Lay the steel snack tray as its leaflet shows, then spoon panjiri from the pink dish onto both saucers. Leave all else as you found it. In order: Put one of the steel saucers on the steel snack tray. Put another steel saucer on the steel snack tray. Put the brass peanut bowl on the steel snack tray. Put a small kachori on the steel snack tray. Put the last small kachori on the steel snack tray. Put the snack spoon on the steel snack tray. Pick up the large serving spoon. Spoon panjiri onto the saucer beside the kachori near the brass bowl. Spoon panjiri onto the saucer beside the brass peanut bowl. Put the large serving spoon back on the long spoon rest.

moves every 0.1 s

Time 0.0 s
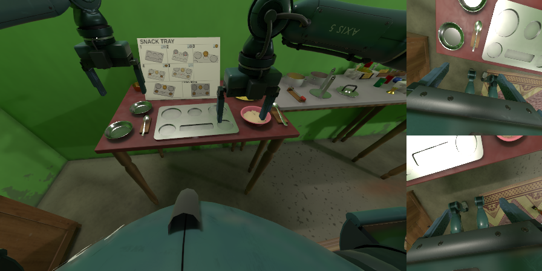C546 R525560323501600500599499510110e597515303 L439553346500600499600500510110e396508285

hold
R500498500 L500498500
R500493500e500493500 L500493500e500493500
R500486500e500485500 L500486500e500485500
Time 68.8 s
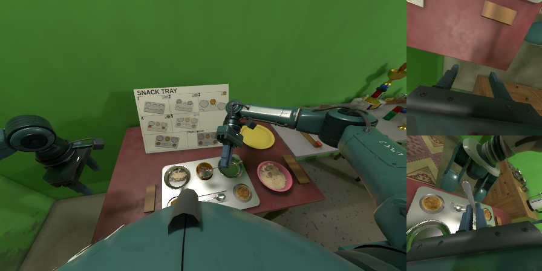C546 R521601309480548414435428475008e587554309 L412604299500600500520500402070e365539240

R558500500509486501500
R557502500508487501500
R557502501508487502500e528478486
R557502501509487502500e525472487
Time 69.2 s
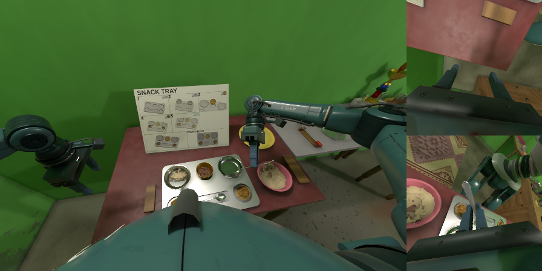C546 R545601309495558419443432454008e600547303 L412603299500600500520500402070e365539240

R556504502509487502500e525478483
R556506502509487502500e524481481
R556508502508487502500e522486481
R556508502509487502500e524491476
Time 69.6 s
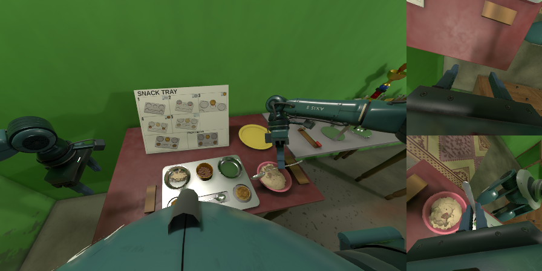C546 R570604310508569428456437436008e611540295 L412604299500600500520500402070e365539240

R556510501508487503500e523495475
R554511502508487504500e521499473
R547511502507489503500e517499478
R536509501505491502500e512499482
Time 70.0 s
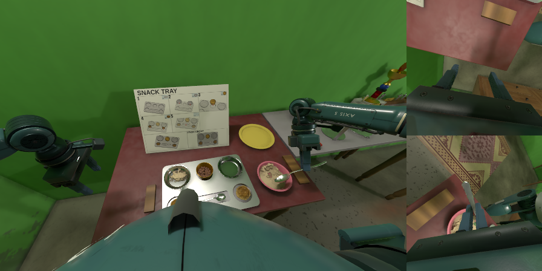C546 R592608311516577438472443422008e620538284 L412604299500600500520500402070e365539240

R521505501503495501500
hold
hold
hold
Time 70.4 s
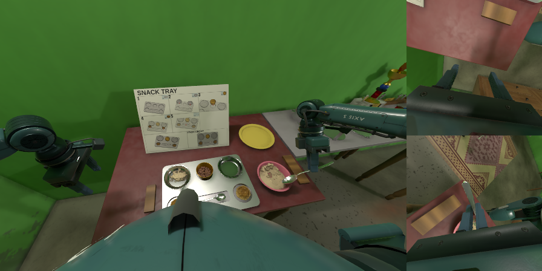C546 R598609311518579441476445420008e622538282 L412604299500600500520500402070e365539240

hold
hold
hold
R500511501
R500521503
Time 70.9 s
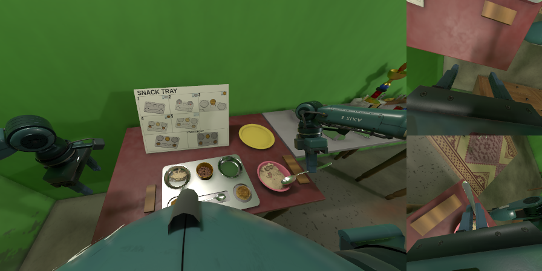C546 R598612311518579441476445420008e621539282 L412604299500600500520500402070e365539240

R497523506
R494520509
R491513511499501501500
R490506513499501502500
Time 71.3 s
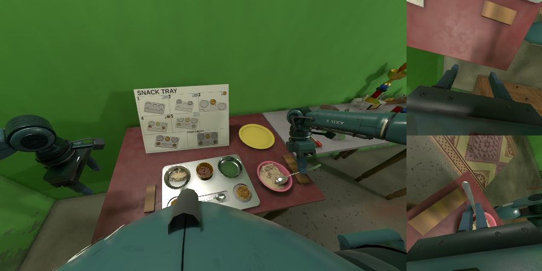C546 R595619315516578440476444421008e617542288 L412604299500600500520500402070e365539240

R490503515499501503500
R490502514498501503500
R489502514498501503500
R489502515499500503500
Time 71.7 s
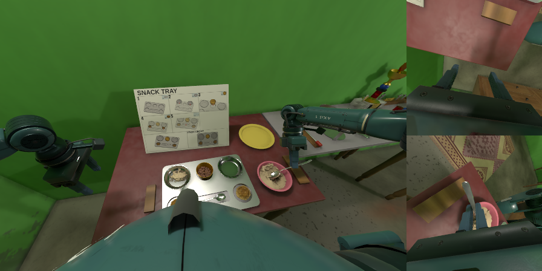C546 R590620322512577437478440423008e612544294 L412604299500600500520500402070e365539240

R490503515501499504500
R491505514503498506500
R495506508506496508500
R499506503509494509500
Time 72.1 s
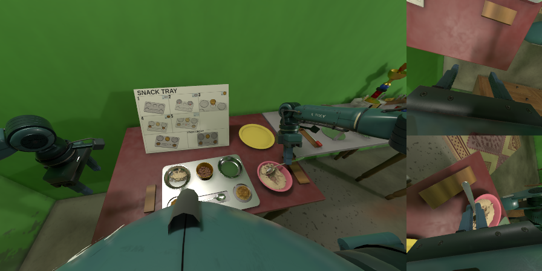C546 R587623326507581442488443418008e610545296 L412604299500600500520500402070e365539240

R501506500512493511500
R501505500513493511500
R501504501513494511500
R501504502513495512500
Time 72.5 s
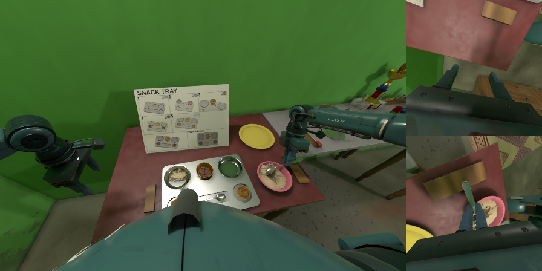C546 R588625326497591459504459409008e617544287 L412604299500600500520500402070e365539240

R501503503513495512500
R501502503513495512500
R501502502512495513500
R501501502512496513500
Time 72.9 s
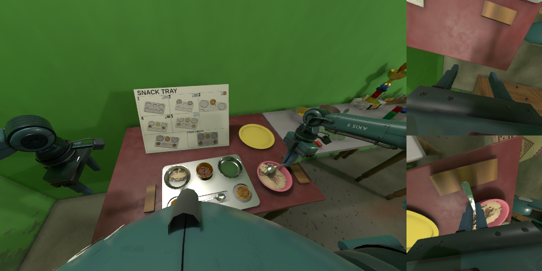C546 R588626328482595476517479404008e624543278 L412604299500600500520500402070e365539240

R501501502512497514500
R501500502512498514500
R502499500511498514500
R503498499509499516500
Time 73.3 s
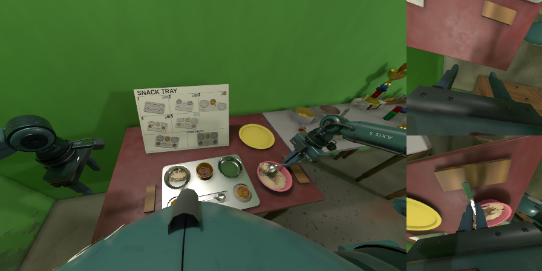C546 R588626328462592491523500403008e628543268 L412604299500600500520500402070e365539240

R501493497507501516500
R495489496505504515500
R479485493502509509500
R464485491499515503500
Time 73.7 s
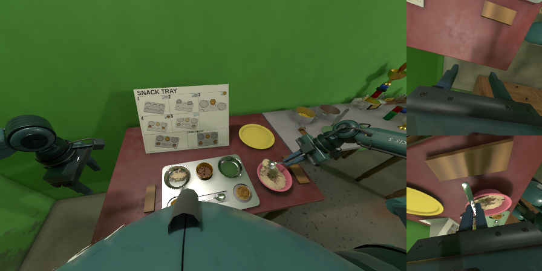C546 R583621326447585501512509401008e631542261 L412604299500600500520500402070e365539240

R455490489497518500500
R453496489497519499500
R454501488497519498500
R454503487497519498500
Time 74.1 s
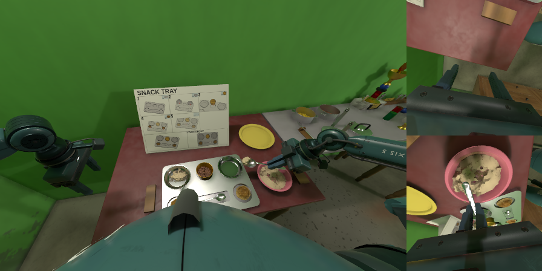C546 R563620321451586512484505401008e631541258 L412604299500600500520500402070e365539240

R456507488496519499500
R460511490494518499500e492505526
R474507494485513497500e489503532
R488500498476509496500e486503534
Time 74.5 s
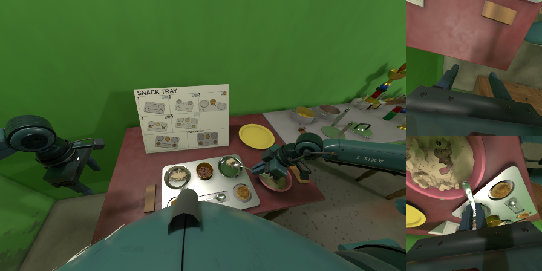C546 R549622317457590508463491408008e628543268 L412604299500600500520500402070e365539240

R496496498470506496500
R498493498469505496500
R497491499469505496500
R497490499469505496500
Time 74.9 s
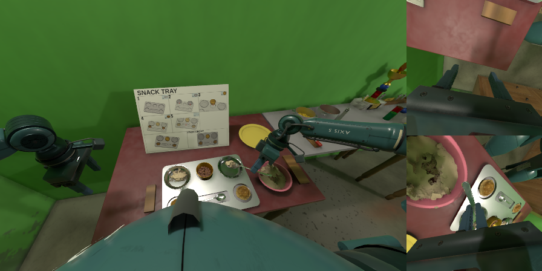C546 R548620316463588469454454424008e621545282 L412604299500600500520500402070e365539240

R497490500469506497500
R497491500469508497500
R496492499470512497500
R495493500472514497500
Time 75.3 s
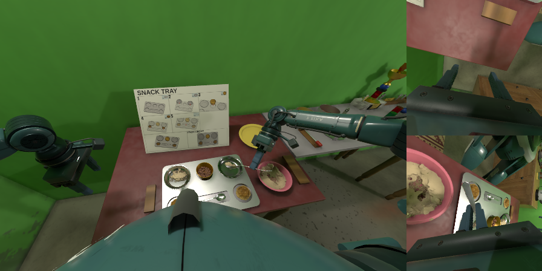C546 R546616316459568439442429460008e612548293 L412604299500600500520500402070e365539240

R495493501472515498500
R495494501473516498500
R495494501475515498500
R496494501478513498500e491508506
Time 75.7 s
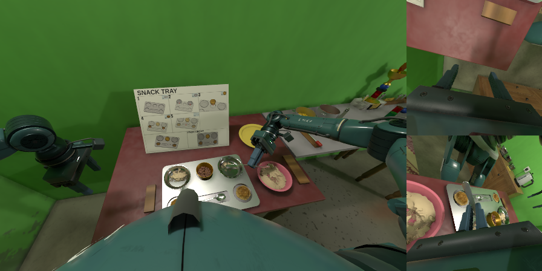C546 R544613317446543427435424504008e606554297 L412604299500600500520500402070e365539240

R497495502483509498500
R497497502489506499500
R499499500494504500500
hold
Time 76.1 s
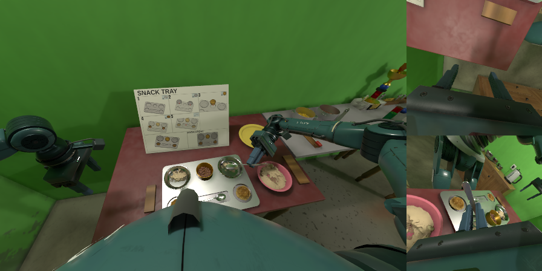C546 R543612317440532427435427521008e604556298 L412604299500600500520500402070e365539240

R500500500
hold
hold
R503490498501500499500
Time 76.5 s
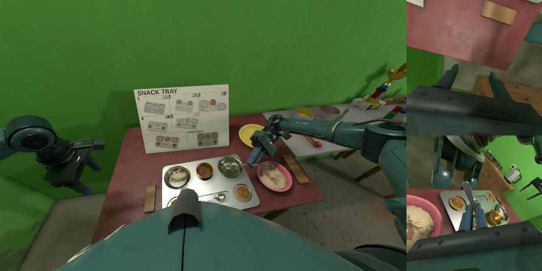C546 R543612317440533427435427520008e604556298 L412604299500600500520500402070e365539240

R509481494503499498500
R522481487508499496500
R533488479511499494500
R539495476513499493500
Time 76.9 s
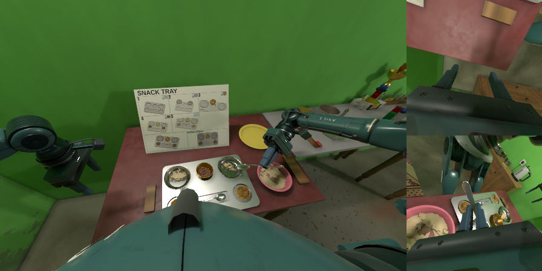C546 R554605310444546431429430510008e615548290 L412604299500600500520500402070e365539240

R540500476514498493500
R541503476514498493500
R541505476514498493500
R541507476514498493500
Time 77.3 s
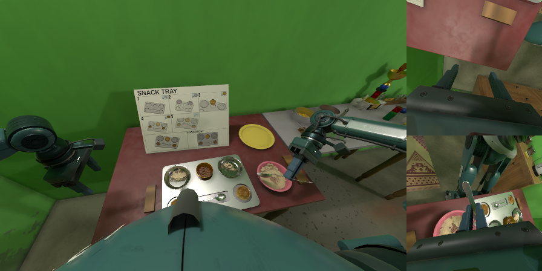C546 R572606300452566442422437493008e627542271 L412604299500600500520500402070e365539240

R539507477514498493500
R534507479512499494500
R527506484509499495500
R515504491505499497500
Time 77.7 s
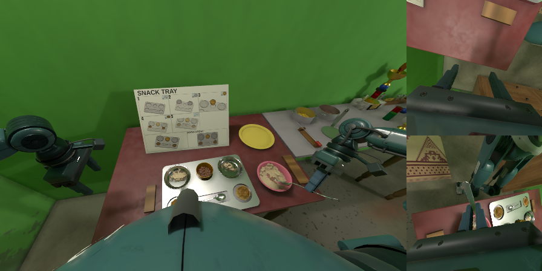C546 R585609292458578453418446482008e633539253 L412604299500600500520500402070e365539240

hold
hold
R500500500
hold
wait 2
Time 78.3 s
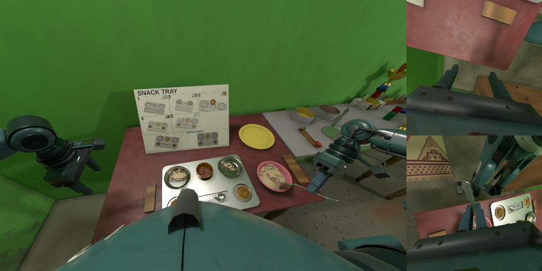C546 R586609292459578454418446482008e633539251 L412604299500600500520500402070e365539240

R500511501
R499521503501500500500
R500524507
R502520512
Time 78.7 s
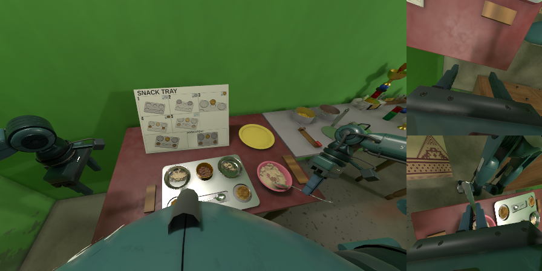C546 R585616293459579454418446481008e632540255 L412604299500600500520500402070e365539240

R503513516501501502500
R503506518502501503500
R503504518502501503500
R503503518502501503500
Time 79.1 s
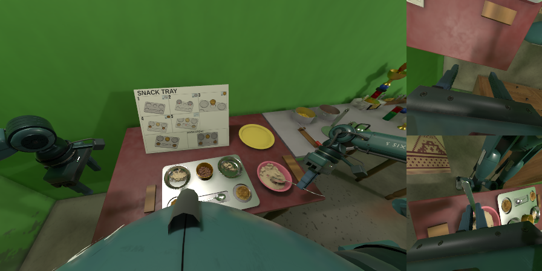C546 R586620299456578456420444481008e631542261 L412604299500600500520500402070e365539240

R504503518503501503500
R504504517505500502500
R503505514508497500500
R501505509511495498500
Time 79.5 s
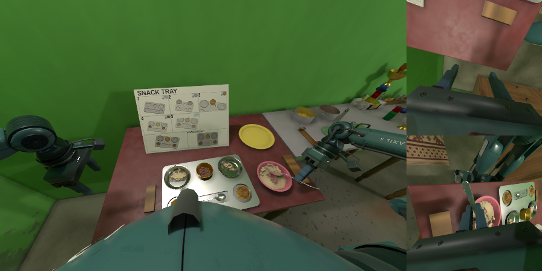C546 R588622307453579461422442476008e630543264 L412604299500600500520500402070e365539240

R500506504514494496500
R500507500516493495500
R501506499516493495500
R502504500517494495500
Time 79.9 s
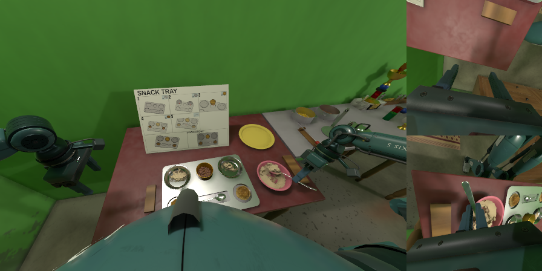C546 R588625308462589476422455456008e631541258 L412604299500600500520500402070e365539240

R503503500517494495500
R503503500517494495500
R503502501517495495500
R503502501518496495500e503496477
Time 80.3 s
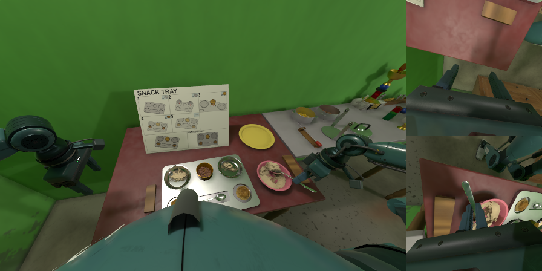C546 R589626309470595497424474440008e633538249 L412604299500600500520500402070e365539240

R503501500518496495500 Le499498501
R503501500518497496500e501497475 Le500496501
R502500499518498498500
R500499498518498500500
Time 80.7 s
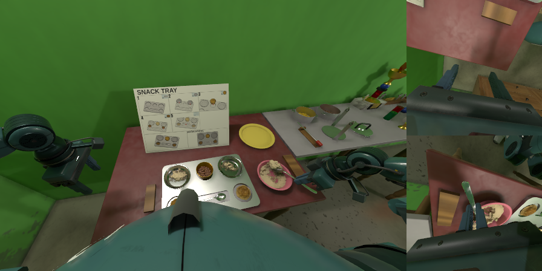C546 R590625309475594522426496433008e634535238 L412603299500600500520500402070e365537240

R499495496518499501500e498494472
R496492497517499503500e497496474
R482486502511495503500e499499487
R467483507504490502500 Le501502501
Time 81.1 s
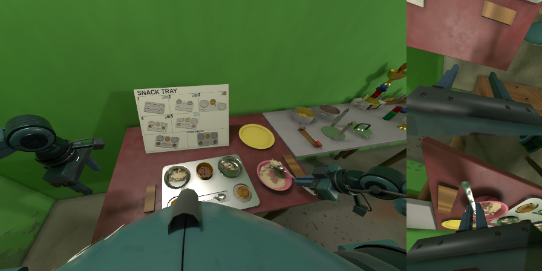C546 R587623308470586542429509430008e633535229 L412604299500600500520500402070e365537241

R456487511500486501500
R452492512498485501500
R451496512497484501500
R451499511497484500500
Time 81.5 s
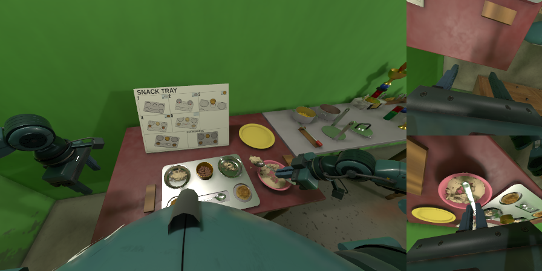C546 R567618313461586532446507416008e634538244 L412603299500600500520500402070e365537240

R453505511497485500500
R457510510495487500500e487509556
R471507506487493500500e486505547
R486501503479499498500e486502538
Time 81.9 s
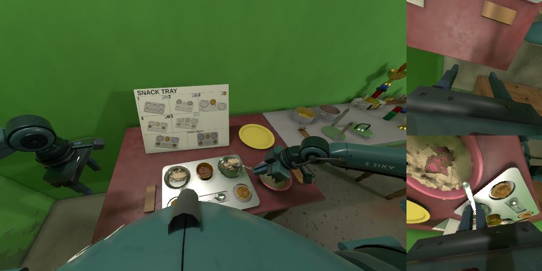C546 R551621316457588518462500408008e629542267 L412604299500600500520500402070e365537240

R494496500473503497500e484500536
R497493499469505496500
R498492499468505496500
R497491499468505497500
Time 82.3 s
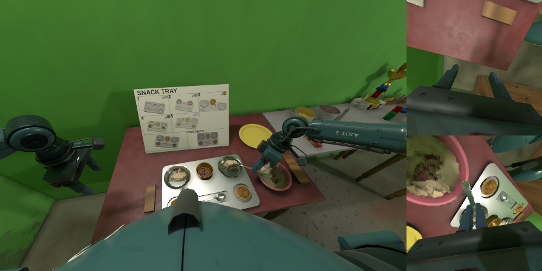C546 R548619316462590477455461420008e621542282 L412604299500600500520500402070e365537241

R496490499468506497500
R496490499468508497500
R496491500469511497500
R496493500471514497500
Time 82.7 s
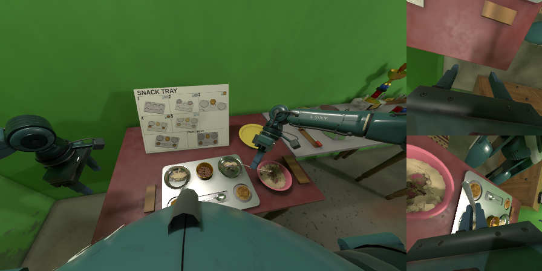C546 R547615316461572443444432452008e612545294 L412604299500600500520500402070e365537240

R495493500472516498500
R494493501472516498500
R495493502473515498500
R496494502477513498500e490508507
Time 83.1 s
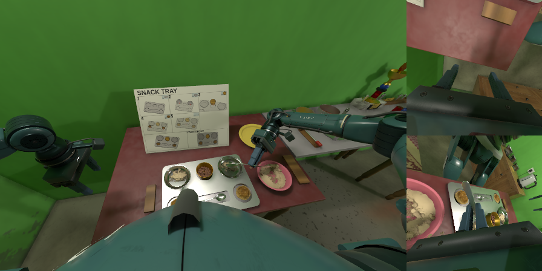C546 R544612317448546428435424497008e606551298 L412604299500600500520500402070e365537240

R497496501483510498500
R497497501488507499500
hold
R500499500498501500500
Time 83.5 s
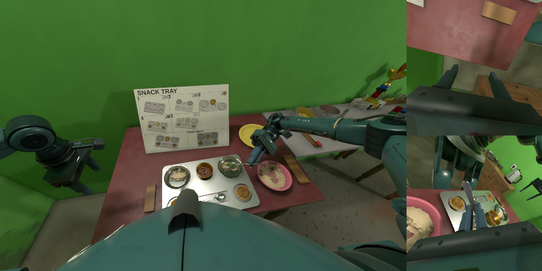C546 R543611317441533427435427519008e604553299 L412604299500600500520500402070e365537240

R500499500
hold
hold
hold
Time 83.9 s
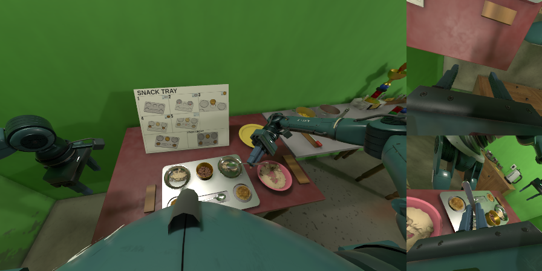C546 R543610317441533427435427520008e604553299 L412604299500600500520500402070e365537240

R503492500502501499500
R508485500506502498500
R517491501513503495500
R525503501518504493500
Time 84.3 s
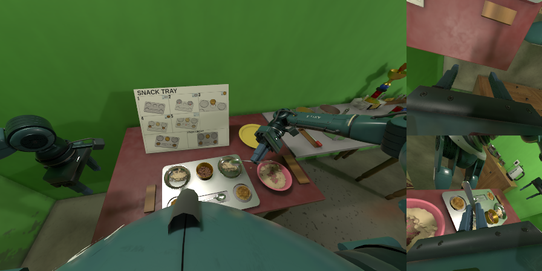C546 R547607317440543432432428514008e610548295 L412604299500600500520500402070e365537241

R532509502522506491500
R536511503525507489500
R537511504525507488500
R538511504525506487500
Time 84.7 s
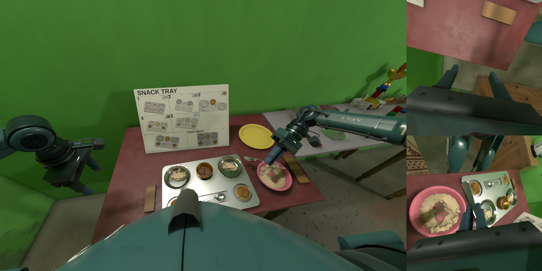C546 R562611319444572458422437497008e623542279 L412604299500600500520500402070e365537241

R538511504525506486500
R538510504524507486500
R539509504525507486500
R539509504524506485500
